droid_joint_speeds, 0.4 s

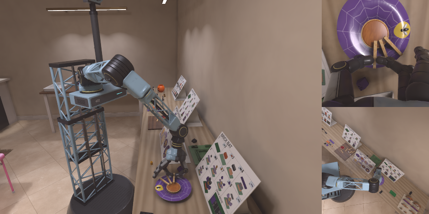R joints 26 75 38 95 94 -51 38, 734 -46 34, 3 -27 -96, -90 -43 9, 3, tips 0 -16 158, 30 109 168, 0 11 160, -30 110 169. Torso joints 719. Base. Camera 1153 -839 792, -50 80 -34, 85 53 -2

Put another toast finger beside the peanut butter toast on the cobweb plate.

[-0.01, 0.02, -0.01, -0.02, -0.01, 0.01, 0.01, 1.00, 0.000, 0.000, 0.000, 0.000, 0.000, 0.000, 0.000, 0.000, 0.000, 0.000, 0.000, 0.000, 0.000, 0.000, 0.000, 0.000]
